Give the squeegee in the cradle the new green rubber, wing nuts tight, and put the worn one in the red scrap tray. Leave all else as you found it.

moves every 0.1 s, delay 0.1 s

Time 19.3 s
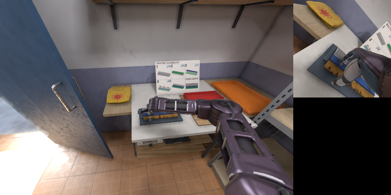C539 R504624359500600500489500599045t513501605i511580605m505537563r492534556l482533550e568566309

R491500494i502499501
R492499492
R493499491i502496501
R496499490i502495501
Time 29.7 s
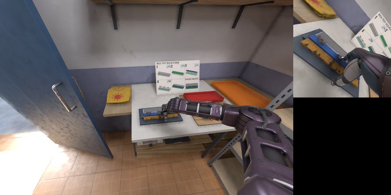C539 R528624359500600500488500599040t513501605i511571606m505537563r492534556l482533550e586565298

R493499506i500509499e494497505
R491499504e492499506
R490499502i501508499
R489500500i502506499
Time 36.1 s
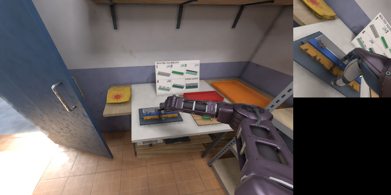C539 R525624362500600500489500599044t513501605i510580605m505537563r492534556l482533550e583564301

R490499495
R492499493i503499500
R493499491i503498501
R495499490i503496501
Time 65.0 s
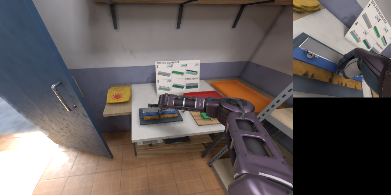C539 R524625367500600500517500599007t513529604i520550605m506546606r491534554l482533549e574562306

R498499499500478500500t501510497i499494498m499495497l501500498e510495495
R499499499500467500500r500500498
R499499499500462500500r500500498l500500498
R499499499500467500500t502512496i499494498m500494498r500500498l500500498
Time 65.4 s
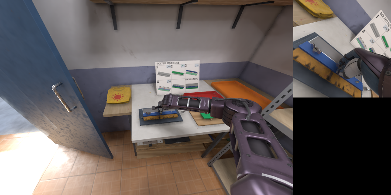C539 R524626367501600500486500599006t512529604i519549605m505546605r492534552l483533547e577562304

R499496499500479500500t502513495i499493497m500494497r500500498
R499493499500490500500t502515495i499492497m500493497r500500498l500500498
R498491499500496500500t501512496i499493497m500494497r500501498
R499493499t501510497i499494498m500495498r500501498l500501498
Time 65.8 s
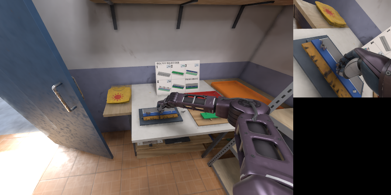C539 R524624367501600500461500592005t513530604i520549605m505546605r492534550l482533545e580560303

R499496498
Rr500501499
R500499499l500501499
hold
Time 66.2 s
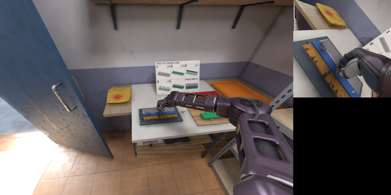C539 R523623367501600500460500592005t513529604i520549605m506546605r492535548l482534543e580559303

R499498499
R499493499500503500500r500501499
R501487499500506500500
R511484498500507500500e509490495
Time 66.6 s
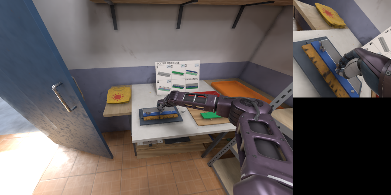C539 R524621367500600500463501593005t513529604i520549605m506546605r492536547l482535542e580559302

R524486497501506500500e517491488
R539491495500506500500e525495481
R550496494500506500500e530499477
R554502493500506500500e530501474
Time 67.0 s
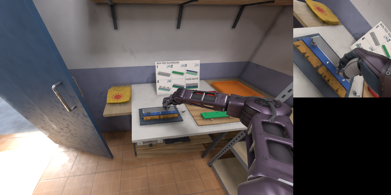C539 R535617367500600500471500596005t513529604i520549605m506546605r492536547l482535542e586556299

R555506493500505500500e527502475
R553511493500506500500e523503476
R552515494500506500500
R549524494500506499500
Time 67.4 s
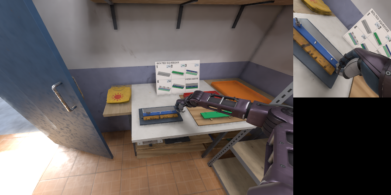C539 R556620364500600500478500598005t513529604i520549605m506546605r492536547l482535542e596556289

R543530495500506499500
R529531496500506499500t501512496m499495497
R515528498500505500500t501514496i499493498m499494497
R504520499500503500500t501512496i499494498m499495497
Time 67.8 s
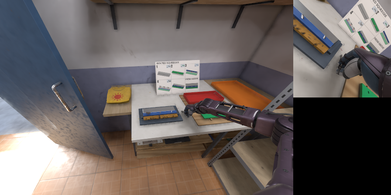C539 R571631363500600500486500599005t513529604i520549605m505545605r492536547l482535542e600560283

R500513499t501510497m500496498
R499506499
hold
hold
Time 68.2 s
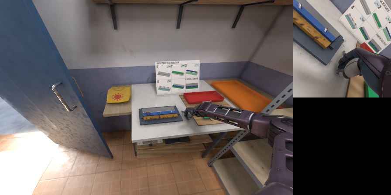C539 R571636363500600500488500599005t513530604i520549605m506546605r492536547l482535542e600563284

Rt501508498i499496499m499497499
Rt500503499i500499499m500499499
Rt500499500i500501500m500501500
Rt500497500i500503500m500503500
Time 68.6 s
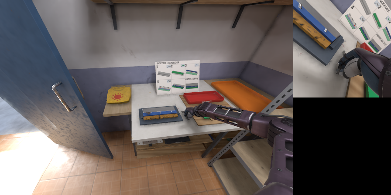C539 R571636363500600500488500599007t513529605i520550605m505546605r492536547l482535542e600563284

Rt500495500i500505500m500505500
Rt500490500i500509500m500512500r500499504l501498502
Rt500490500i500505500m500510500r500499503l500499504
Rt500492500m500506500r500498506l500499503
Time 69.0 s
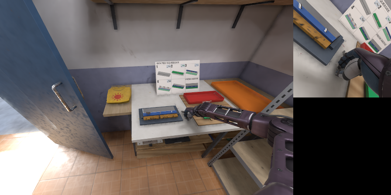C539 R571636363500600500488500599021t513522605i520557605m505555605r492535549l482534543e600563284

Rt500498500r500500503l500499505
Rt500502500r500500503
R499498499r500500502
R499492499
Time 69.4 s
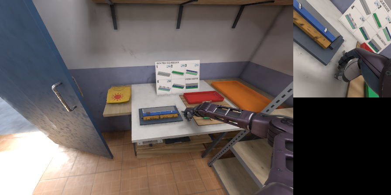C539 R571636363500600500488500599027t513519605i520558605m505558605r492535553l482532549e600563284

R498484500500501500500r500500502l500500501
R494475500500502500500t500501500r500500501
R487471499500503500500
R472470500500504500500e497488505
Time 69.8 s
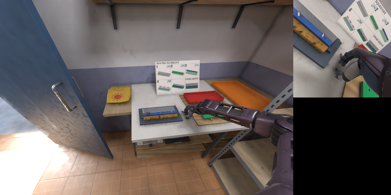C539 R570629363500600500490500599025t513520605i520558605m505558605r492534555l482532550e600561283

R459474500500504500500e490488514
R449478501500504500500
R447484501500504500500
R446489502500504500500
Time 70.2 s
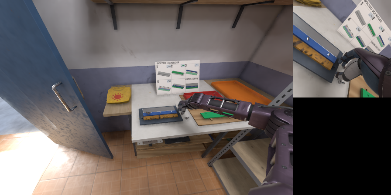C539 R555619363500600500495500600025t513521605i520558605m505558605r492534555l482532550e597557288

R446492501500504500500
R445494501500504500500
R445496500500504500500e466498528
R445498501500504500500
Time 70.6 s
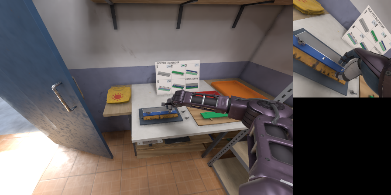C539 R534617364500600500501500600025t513521605i520558605m505558605r492534555l482532550e587557298

R445500501500504500500
R445503501500504500500
R447505501501504500500
R456508500501504500500e460505516
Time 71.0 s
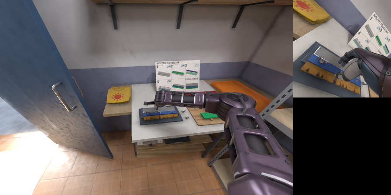C539 R513617365500600500506500600025t513521605i520558605m505558605r492534555l482532550e572557307

R470511499500504500500
R485513499
R494514499500501500500
R499512499
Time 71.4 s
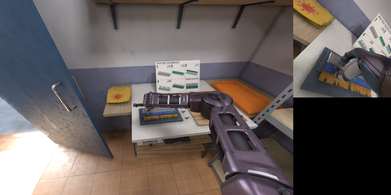C539 R503622365500600500511500599025t513521605i520558605m505558605r492534555l482532550e560560312

R499508499
R499504499
hold
R500500499
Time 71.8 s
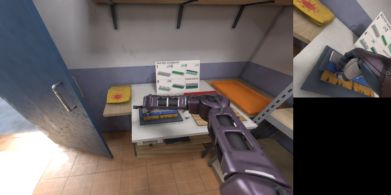C539 R503625365500600500511500599025t513521605i520558605m505558605r492534555l482532550e559562312

hold
hold
Rt500505500i500495500m500495500
hold
Rt500505500i500495500m500495500
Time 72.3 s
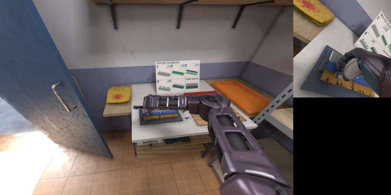C539 R503625365500600500511500599023t513522605i520557605m505557605r492534555l482532550e559562312

Rt500505500i500495500m500495500
Ri500495500m500495500
Rt500504500i500495500m500495500
Rt499500500i500495500m500495500
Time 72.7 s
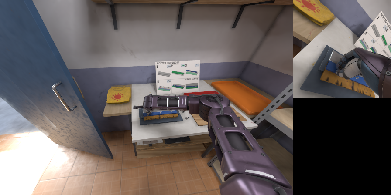C539 R503625365500600500511500599010t513527605i520550605m505550605r492534555l482532550e559562312

Rt500502499i500499499m500499499
Rt500508497i499497498m500497498
Rt502515495i498495498m499496497r500500498l501501498
Rt502517494i498493498m499493497
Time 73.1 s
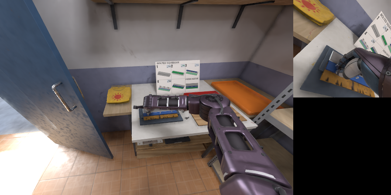C539 R503625365500600500511500599008t513528604i520548605m505548605r492534555l482532550e559562312

Rr500500498
R499500499500492500500t501513496m500494498r500500498l500500498
R500500499500478500500t500510497i499495498m500495498r500500498
R500499499500467500500r499500498l500500498
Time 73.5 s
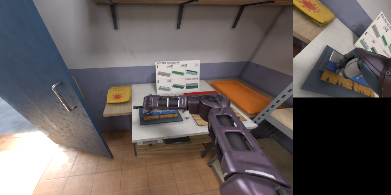C539 R503625365500600500508500600006t513529604i520548605m505548605r492534553l483533548e560562312

R500499499500462500500t501511497r499500498l500500498e519493494
R499498499501467500500t501513496i499494498r500500498
R499496499501478500500t501514495i499493498m500494497r500501498l500501498
R499494499500490500500t501515494i499493497m500493496r500501498
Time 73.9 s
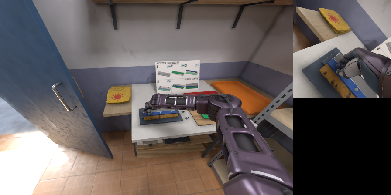C539 R503625365500600500464500593006t513529604i520548605m505548605r491534550l482533545e566560310

R499492499500496500500t500510497i499495498m500495498r500501498l500501498
R499492499r500501498
Rl500501499
hold
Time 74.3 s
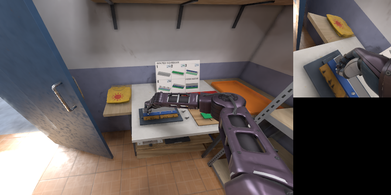C539 R503623365500600500455500589006t513529604i520548605m505548605r492535548l482534543e568559309

hold
R499493499500503500500
R501487499500506500500
R512484495500507500500
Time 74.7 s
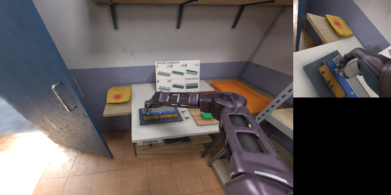C539 R503621365500600500457500590006t513529604i520548605m505548605r492536547l482535543e568558309

R526486491500507500500
R542490487500506500500
R552495484500506500500t501511496m500494497e541493475
R556500482500506500500t501513496i499494498m500493497
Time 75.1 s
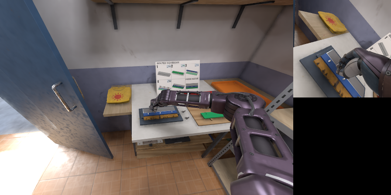C539 R514616362500600500465500594006t513529604i520548605m505548605r492536547l482535543e576556305

R557502481500506500500t501514495i498493498m500493496
R556506482499506499500t501515495m499492496
R556508482499506499500t501513495m499493496
R555511482499507499500
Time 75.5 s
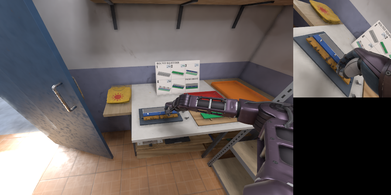C539 R536618355500600500473500596006t513530604i519548605m505548605r492536547l482535543e592556293

R555515483500507500500t501511497i499494498m500495498
R552522484500506500500t501510497i500495498
R547528485500506500500
R534530489500506499500i499495498
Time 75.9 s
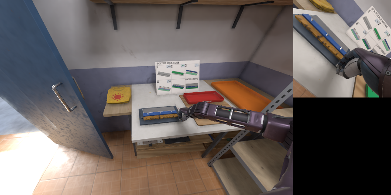C539 R557625349500600500481500598006t513529604i520548605m505548605r492536547l482535543e603559279

R518527494500506499500
R506520498e499503502
R501514499500502500500
R499506500
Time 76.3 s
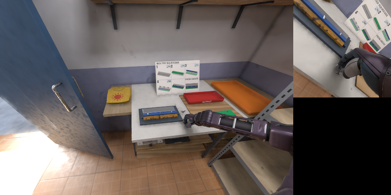C539 R565635347500600500488500599006t513529604i520548605m505548605r492536547l482535543e606561275

hold
hold
Rt501508498i499496499m500496498
Rt500503499i500499499m500499499
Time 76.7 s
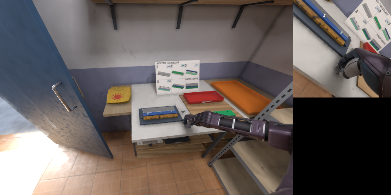C539 R565636347500600500488500599006t513529604i520548605m505548605r492536547l482535543e605561276

Rt500499500i500501500m500501500
Rt500497500i500503500m500503500
Rt500495500i500505500m500505500
Rt500488500i500512500m500512500r500500503l500499503
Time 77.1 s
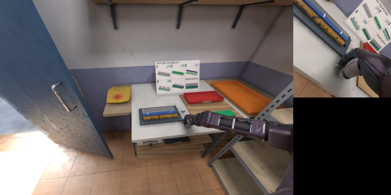C539 R565636347500600500488500599011t513527605i520551605m505551605r492536547l482535543e605561276

Rt500487500i500510500m500510500r500499503
Rt500488499i500506500m500506500r500498506l501498505
Rt500494499r500499503l500500503
Rt500501500r500500503
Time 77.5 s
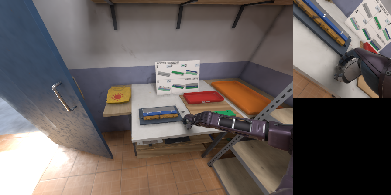C539 R565636347500600500488500599034t513514604i520561605m505561605r492534552l482533547e605561276

R499498499t500504501r500500502l500500501
R499492499r500499502l500500501
R499484500r500500502
R496475502501500500500r500500501l500500501
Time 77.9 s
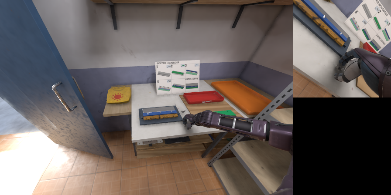C539 R565634346500600500488500599031t513517605i520561605m505561605r492534554l482534548e605561276

R490470504503500500500t500501500r500500501l501499502
R477469510504500500500l501499501
R466472515504500500500
R456479520504500501500
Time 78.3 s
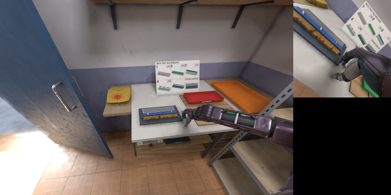C539 R559623349500600504488496599030t513518605i520561605m505561605r492534555l482533550e605559276

R453486522504500501500e476497534
R452493523504500501500e472497536
R451497523504500500500
R452502522504500500500
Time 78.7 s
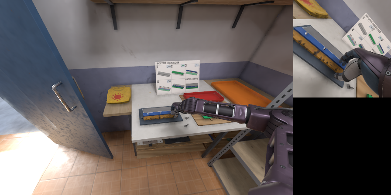C539 R542618358499600509488491599030t513518605i520561605m505561605r492534556l482533550e597557288

R453505521504500500500
R462509517504500501500
R473511512504500501500
R487508505
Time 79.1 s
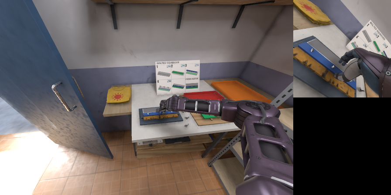C539 R526621366499599513489487598030t513518605i520561605m505561605r492534556l482533550e584560300

hold
hold
R499499499
hold
R499503499
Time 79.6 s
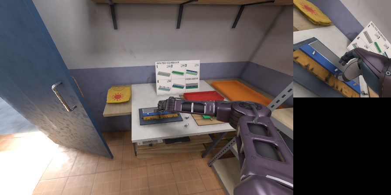C539 R523622367498599515489485598030t513518605i520561605m505561605r492534556l482533550e581562302

R499510499
R499514499
R499513499
R499508499
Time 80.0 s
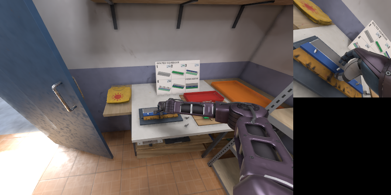C539 R523625367498599515489485598030t513518605i520561605m505561605r492534556l482533550e581564302

R499504499
R500504499
hold
hold
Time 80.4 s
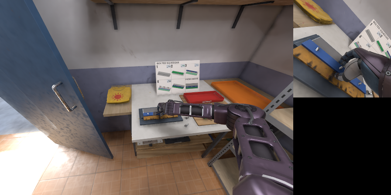C539 R523627368498599515489485598030t512518605i520561605m505561605r492534556l482533550e580565302

R500503500501500499500t500505500i500495500m500495500
hold
Rt500506500i500495500m500495500
Rt500507500i500499500m500499500
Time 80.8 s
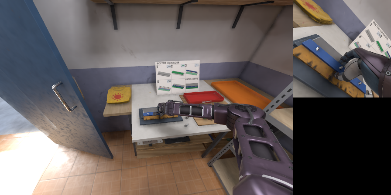C539 R523627368498599516488484598026t513519605i520558606m505558605r492534556l482533550e581565302

hold
Rt500507499
Rt500509499
R500504500500500500500t500509499
Rt500506498i500497499m500497499
Rt501515495i499492498m500492497r500500498l500500499
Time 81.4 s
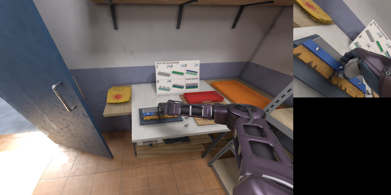C539 R523627367498599516488484598022t512523606i520558606m505558606r492534556l482533550e581565303

Rt503523491i498487496m499488495l500500498
Rt503527489i498486496m499487495r500500497
R500502500i498486496l501500498
R500500501499500499500t503526490r500500498l501501498
R500498501497500499500r500500498
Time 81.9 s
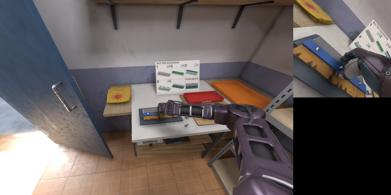C539 R523627367498599516488484598019t512525604i520557605m505557605r492534553l482533548e581565302

R499495501496500499500e497490503
R499492500495500500500r500500498l500500498
R499490500494500499500
R499490500493500499500
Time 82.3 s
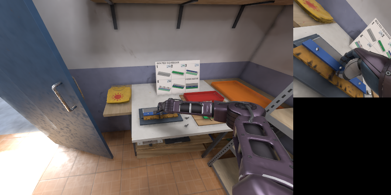C539 R523626367499599511488489599019t512524605i520556605m505556605r492534551l483534546e580563303

R499488501493500499500r500501498l500500498
R500486500494500499500
R500485499496500499500
R499487499
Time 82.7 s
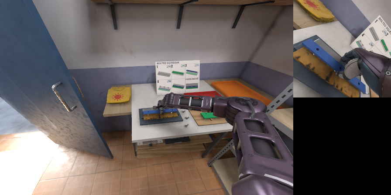C539 R523622367500600502488498599019t512524605i520556605m505557605r492534549l482534544e578559304

R498491499r499501499l500501500
hold
hold
hold
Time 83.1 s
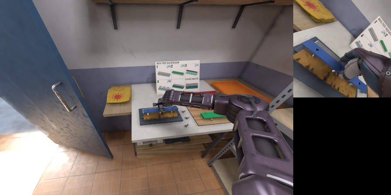C539 R523619367501600500488500599019t512524605i520556605m505557605r491535548l482534543e578557304

R501499486
R503500471500500501500
R505505456e524500484
R505512450500500502500
